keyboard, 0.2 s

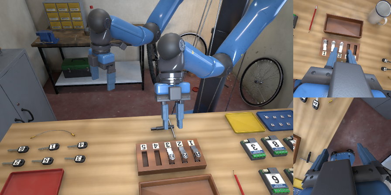R -168 408 587, -8 99 -10, -72 1 69, 94. L 81 403 362, 5 85 -52, -99 0 -10, 32. Camera 557, 1 64 77, 100 -1 0

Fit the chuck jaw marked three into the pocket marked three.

esc
